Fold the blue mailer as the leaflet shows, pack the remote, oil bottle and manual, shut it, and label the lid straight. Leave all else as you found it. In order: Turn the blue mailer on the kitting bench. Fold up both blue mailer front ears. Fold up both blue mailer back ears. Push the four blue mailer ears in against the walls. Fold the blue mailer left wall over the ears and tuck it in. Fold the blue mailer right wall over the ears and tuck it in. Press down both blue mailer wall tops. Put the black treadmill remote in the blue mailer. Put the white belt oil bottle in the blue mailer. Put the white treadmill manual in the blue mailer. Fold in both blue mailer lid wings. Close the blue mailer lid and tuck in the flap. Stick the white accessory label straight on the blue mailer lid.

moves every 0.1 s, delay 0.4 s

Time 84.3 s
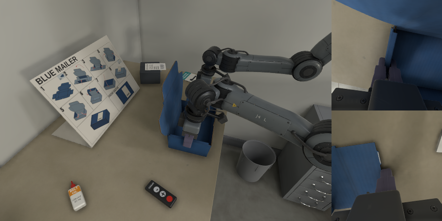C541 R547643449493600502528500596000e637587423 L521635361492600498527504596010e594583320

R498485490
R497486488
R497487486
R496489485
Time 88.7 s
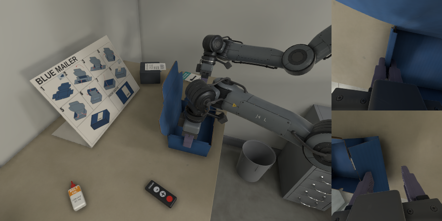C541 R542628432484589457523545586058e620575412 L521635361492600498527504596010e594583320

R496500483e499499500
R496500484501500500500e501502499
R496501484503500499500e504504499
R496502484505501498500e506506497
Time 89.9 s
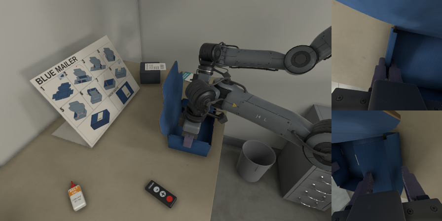C541 R536629411484590460524542587058e621577411 L521634361492600498527504596010e595582321

hold
hold
hold
R501501501
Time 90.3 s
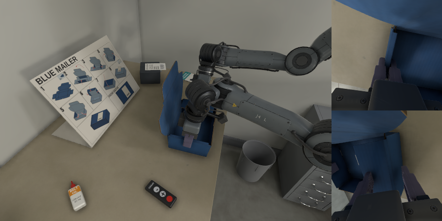C541 R536629411485591460524542587058e621576411 L521634361492600498527504596010e595582321

hold
hold
hold
R501501500502500500500
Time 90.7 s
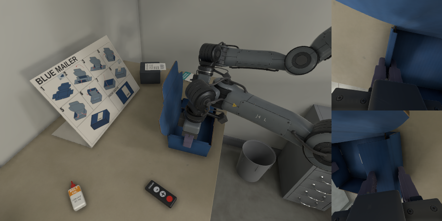C541 R536629411485591460524542587035e621576411 L521634361492600498527504596010e594582321

R501505500509501498500
R501510500515501496500
R501514499516501495500
R502518500515501495500
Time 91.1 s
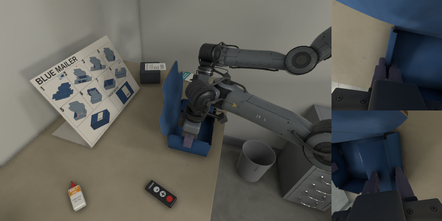C541 R536629411485591461524541588035e621576411 L521634361492600498527504596010e594582321

R502520500513500496497
R502520500511500497490
R502519501510500498500
R502518500508500498505
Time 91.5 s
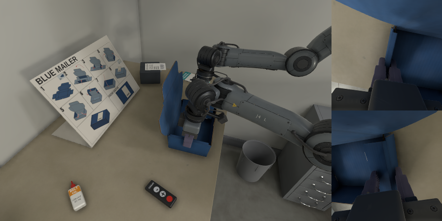C541 R535634411491598483527519594034e623578417 L521634361492600498527504596010e595582321

R502513496504501499509
hold
hold
hold
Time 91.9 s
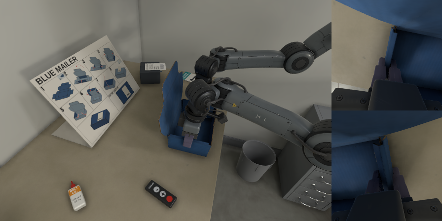C541 R536641412495600499527502596026e622577422 L521634361492600498527504596010e594582320

R501501500500500500497
hold
hold
R501501501501500500490
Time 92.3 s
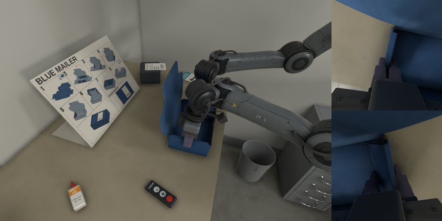C541 R536643411496600500528501596033e622577422 L521634361492600498527504596010e594582320

R502501503502500499490
R501501501503500499490
R502501503504500499490
R501501502505500499490
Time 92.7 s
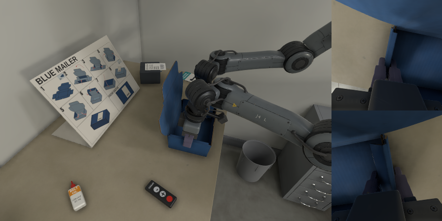C541 R536643412496600501528500596026e623577422 L521634361492600498527504596010e594582320

R502501502505500499490
R501501500504501499492
R501501499503501499493
R501501499503500499493
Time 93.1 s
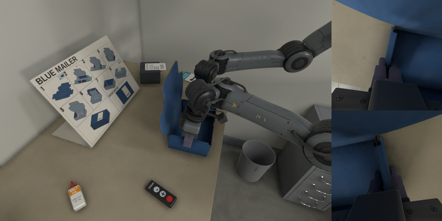C541 R537643414497600504528496596016e622577423 L521634361492600498527504596010e594582320

R501501499503500499493
R501501499503500499493
hold
hold
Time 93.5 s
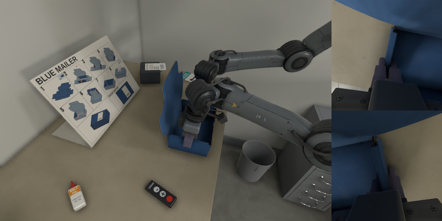C541 R537643414498600505528495596014e622577423 L521634361492600498527504596010e594582320

hold
hold
R501501499503500499515
hold
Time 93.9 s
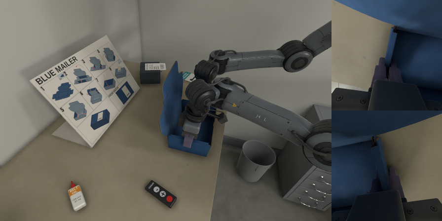C541 R537643414497600505528496596013e622577423 L521634361492600498527504596010e594582320

hold
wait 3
R501496501
R501490501499500500500
R501485501498500501500
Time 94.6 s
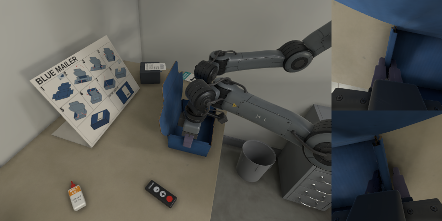C541 R537643413498600506528495596028e622577423 L521634361492600498527504596010e594582321

R501483502498500501500
R502485501497500501500
R501485501497500501500
R501488501498500500500
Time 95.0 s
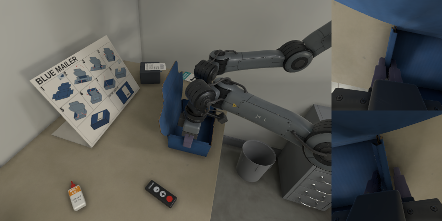C541 R537640413498600506528495596028e622577421 L521634361492600498527504596010e595582321

hold
hold
hold
R502502502502500499471
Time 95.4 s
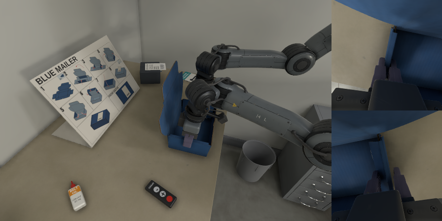C541 R536633413496600501528500596029e623578418 L521634361492600498527504596010e595582321

R503503503503500499500
hold
hold
hold
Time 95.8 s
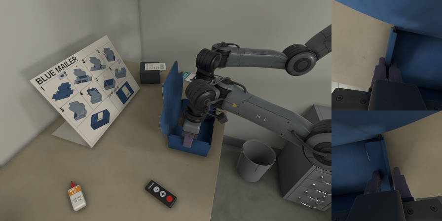C541 R536633413496600501528500596029e623578418 L521634361492600498527504596010e595582321

hold
hold
hold
hold
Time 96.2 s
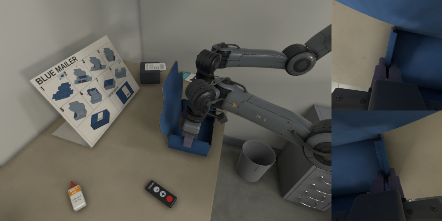C541 R537633413496600503528499596011e623578418 L521634361492600498527504596010e595582321

hold
hold
hold
hold
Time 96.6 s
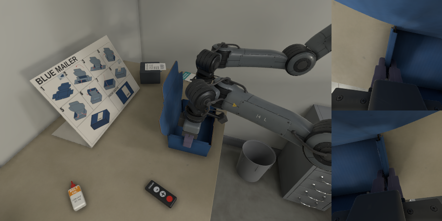C541 R537633413496600502528499596010e623578418 L521634361492600498527504596010e595582321

hold
hold
hold
hold
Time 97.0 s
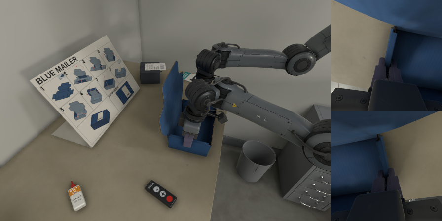C541 R537633413496600502528499596009e623578418 L521634361492600498527504596010e595582321

hold
hold
hold
R501506501501500499504
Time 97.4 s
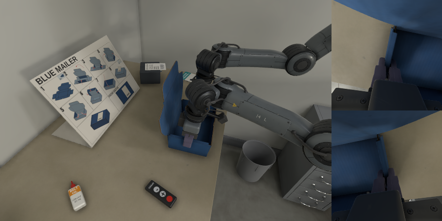C541 R537633414496600503528499596008e623578418 L521634361492600498527504596010e595582321

R502510501
R502513501
R502516501
R502520501
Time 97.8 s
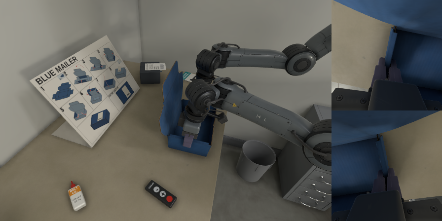C541 R537633414497600503528498596008e623578418 L521634361492600498527504596010e595582321

R502522501501501500504
R503520500501501500504
R503519500
hold
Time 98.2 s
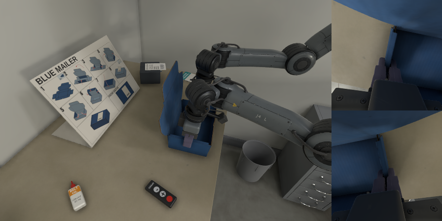C541 R537633414497600503528498596009e623578419 L521634361492600498527504596010e595582321

hold
R503519500501500500507
R503520500
hold
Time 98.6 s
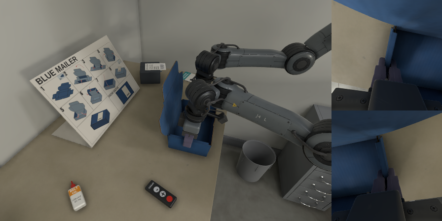C541 R536634414497600503528498596009e623578419 L521634361492600498527504596010e595582321

hold
hold
R503516500501500500517 L503506499501500500517
R503513500500500500500 L503504499
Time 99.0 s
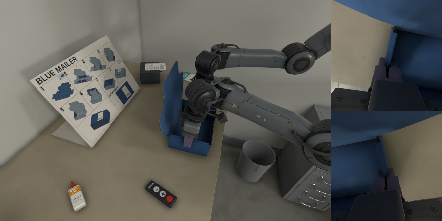C541 R536634414497600504528497596009e623578419 L521634361492600498527504596010e595582320

R501500502499500501500 L503502499502500499500
R500492501 L502501498
R500491499499500501500 L500497498502500500500
R500492500 L499496499
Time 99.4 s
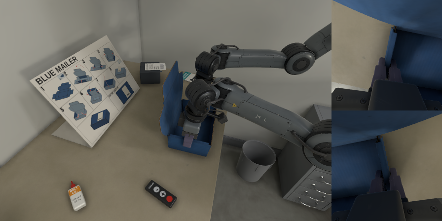C541 R537638413498600504527497596026e623578420 L521634361492600499527504596010e595583320

L499498500501500500500
R500500500
hold
L500501499
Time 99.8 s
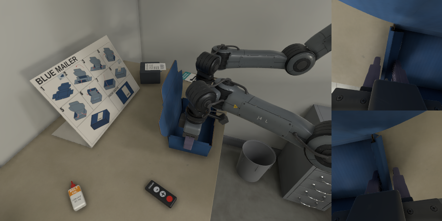C541 R537634414496600502528500596026e623579419 L521634361493600501527500596027e595583320

hold
hold
R500507500
R499513500
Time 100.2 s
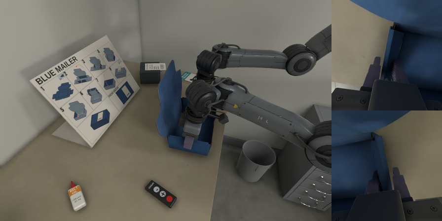C541 R537634414496600502528499596026e623578418 L521634361493600502527500596027e596583320

R499515501501500499500
R499514501502500499500
R499513500
R500512500502500500500e497497507
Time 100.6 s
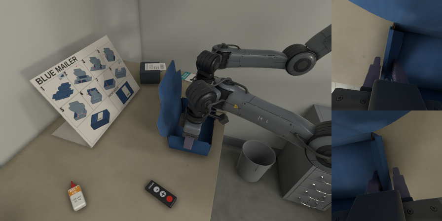C541 R537636413496600502528499596026e623578420 L521634361493600502527500596027e596583320

R501508501
hold
hold
hold
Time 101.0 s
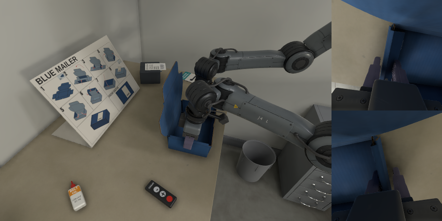C541 R536642414497600504528497596026e622577423 L521634360493600502527500596027e596583320

R500500500500500500474
R500501500
hold
hold
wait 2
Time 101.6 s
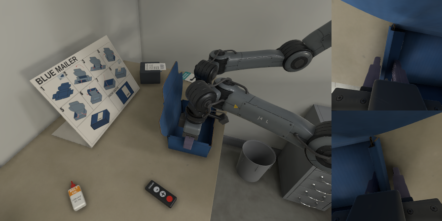C541 R537643414497600505528496596025e622577423 L521634360493600502527500596027e595583320

hold
R501502501
L500500500
L499499500
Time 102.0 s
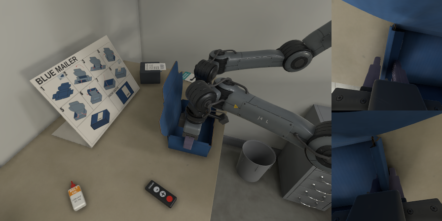C541 R536643413497600503527498596012e622577423 L521634361493600502527500596027e596583320

L499498500
L499497500
hold
hold
hold
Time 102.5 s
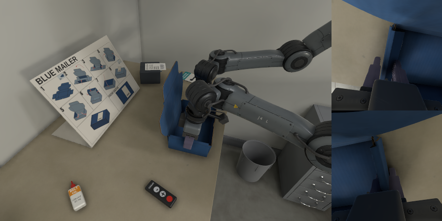C541 R536643413496600503527498596012e622577423 L521633361493600502527500596027e595583320

L500501499498500501473
L500501499497500501500
hold
hold
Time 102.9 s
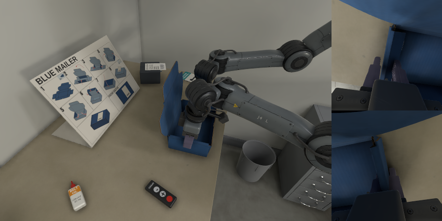C541 R536643413496600503527498596012e622577423 L521633361493600502527500596027e595583320

hold
hold
hold
hold
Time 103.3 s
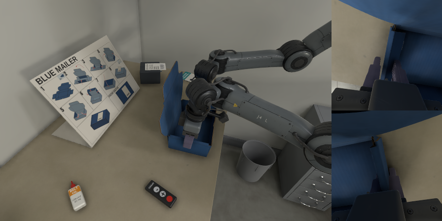C541 R536643413496600503527498596012e622577423 L521633361493600500527502596013e594583319

hold
hold
L500505500499500500504
L500509500
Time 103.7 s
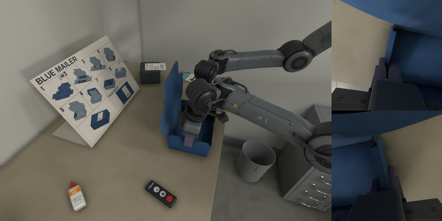C541 R536643413496600503527498596012e622577423 L521633360493600500527502596009e594583319

L500512500
L500515500
L500518500
L501520500500500500500
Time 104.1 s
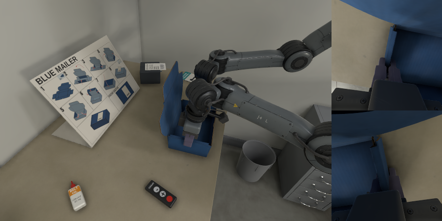C541 R536643413496600503527499596012e622577423 L521633360493600500527502596008e595583320

L502519500499500500504
R501500502500500500500 L501500502500500500500
hold
hold
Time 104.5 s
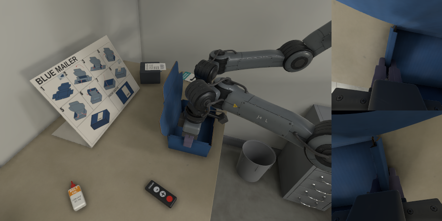C541 R536643413496600502527499596012e622577423 L521634360493600501527501596009e595583321

hold
hold
R500500500501500500514 L500501499500500500508
L499503499501501500500
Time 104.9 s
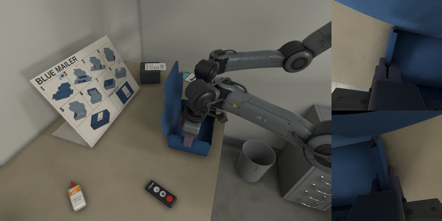C541 R537643414496600502528499596012e622577423 L521634361493600501527501596008e595583320

L499506498
L499508497
R500500500 L499509497
R500494500 L499510497
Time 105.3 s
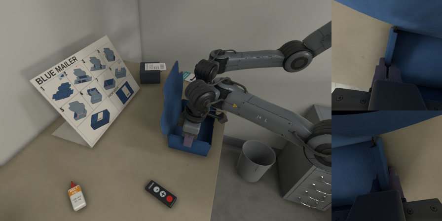C541 R537643414496600502528499596012e622577423 L521634361493600502527500596008e595583321

R499487499500500500500
R499483500 L499511498
R499483500 L499512498
R499483500500500499500 L499513498
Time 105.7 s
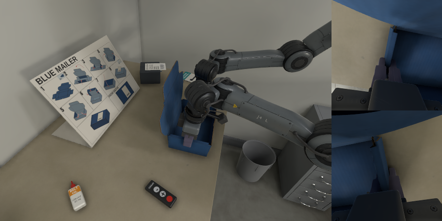C541 R537642414496600503528498596016e622577423 L521634361494600502528499596009e596583321

R499484500 L499514498
R499490501
hold
hold
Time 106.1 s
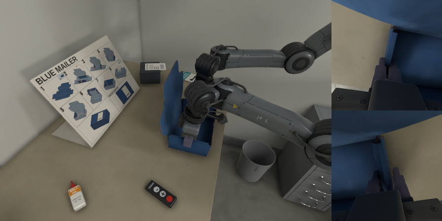C541 R536635413497600502528499596027e622577419 L521634361494600502528499596009e596583321

hold
hold
hold
hold
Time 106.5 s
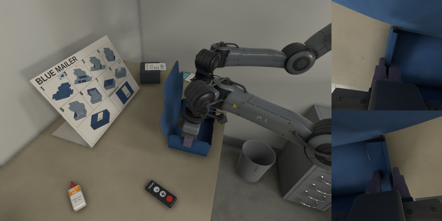C541 R536633413497600502528499596027e622577418 L521634361494600502528500596009e595583321

hold
hold
hold
hold
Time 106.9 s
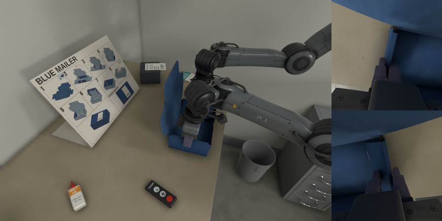C541 R536633413497600502528499596027e622577418 L521634361494600502528500596009e595583321

hold
hold
hold
hold
